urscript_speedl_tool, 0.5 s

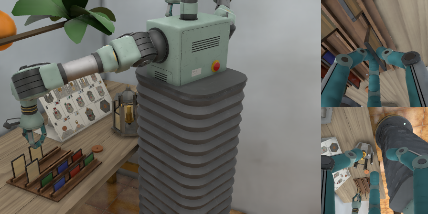R 71 346 1681, 0 100 0, 40 0 -92, 44, tips 0 -30 147, 26 15 147, -26 15 146. L -498 749 1211, 0 100 0, -90 0 43, 1, tips 0 12 146, 4 -5 145, -6 -5 144. Base. Camera 854, 1 43 90, 100 -1 0

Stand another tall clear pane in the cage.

speedl(in_tool([0.000, 0.000, 0.000, 0.00, 0.00, 0.00]), a=5) # right
rq_move(176) # right
set_thumb([0.000, 0.000, 0.000]) # right
set_index([0.000, 0.000, 0.000]) # right
set_middle([0.000, 0.000, 0.000]) # right
speedl(in_tool([-0.141, -0.055, -0.102, 0.01, 0.01, 0.57]), a=5) # left
rq_move(230) # left
set_thumb([0.000, 0.000, 0.000]) # left
set_index([0.001, 0.000, 0.002]) # left
set_middle([0.001, 0.000, -0.002]) # left
set_base([0.000, 0.000, 0.000])
